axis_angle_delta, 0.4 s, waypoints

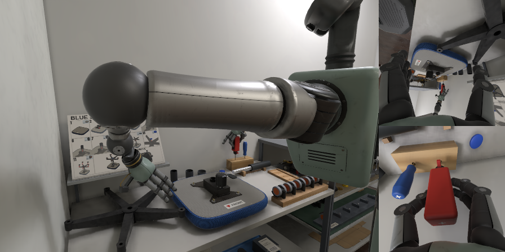R 715 -549 194, 31 -13 -94, 40 92 1, 36, tips 0 -28 144, 23 25 146, 0 26 146, -23 80 145. L 524 289 223, 7 -54 -84, 99 13 -1, 126, tips 0 76 145, 23 -74 147, 0 -74 147, -23 -74 147. Base. Camera -57 690 568, 69 -70 -17, -71 -70 -2

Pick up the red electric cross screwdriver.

right position: -0.3 1.2 6.4; rotation: -0.93 0.32 0.20 0.2; gripper: 2.1; thumb: 0.0 2.9 -1.2; index: 0.0 -2.2 -0.8; middle: 0.0 -2.4 -0.9; ring: 0.0 0.0 0.0
left position: 0.0 0.0 0.0; rotation: -0.96 -0.27 0.09 0.1
base: 0.0 0.0 0.0
